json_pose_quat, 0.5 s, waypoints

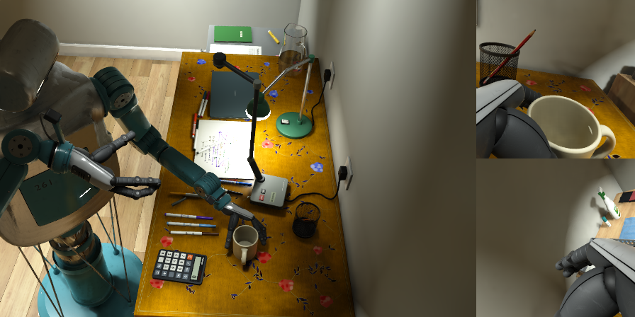R 442 87 1380, 14 97 -17, 92 -19 -34, 96, tips 15 -12 123, 21 106 124, 4 106 125. L 490 371 808, 67 -47 -57, -58 -82 0, 96, tips 15 12 123, 21 -105 124, 4 -106 125. Camera 1013 -221 2091, -47 48 -74, 69 73 4
{"right": {"position": [0.442, 0.087, 1.380], "rotation": [0.499, -0.657, -0.392, -0.407], "gripper": 0.096, "thumb": [0.015, -0.012, 0.123], "index": [0.021, 0.106, 0.124], "middle": [0.004, 0.106, 0.125]}, "left": {"position": [0.490, 0.371, 0.808], "rotation": [0.141, 0.845, -0.268, 0.440], "gripper": 0.096, "thumb": [0.015, 0.012, 0.123], "index": [0.021, -0.105, 0.124], "middle": [0.004, -0.106, 0.125]}}

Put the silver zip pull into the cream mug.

{"right": {"position": [0.442, 0.086, 1.380]}, "left": {"position": [0.458, 0.396, 0.862], "rotation": [0.123, 0.856, -0.267, 0.425], "thumb": [0.016, 0.012, 0.123], "index": [0.021, -0.106, 0.125]}}
